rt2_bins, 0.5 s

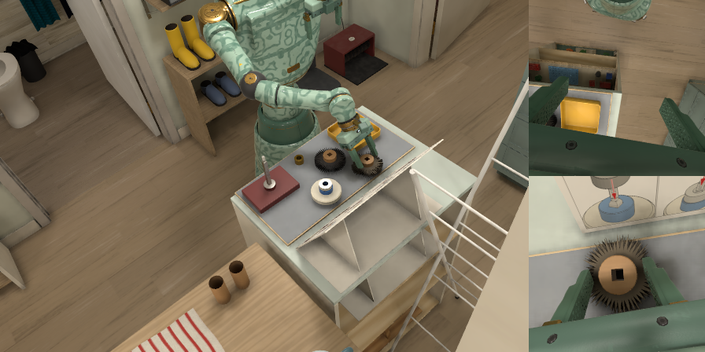R 700 -85 954, 50 9 -86, 18 -98 0, 60. L 310 49 1187, 0 0 -100, 0 100 0, 110. Base. Camera 1481 -746 2113, -61 24 -76, 52 84 -15

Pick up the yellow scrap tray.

0 119 128 147 128 128 126 185 128 128 128 128 128 128 0 128 128 128
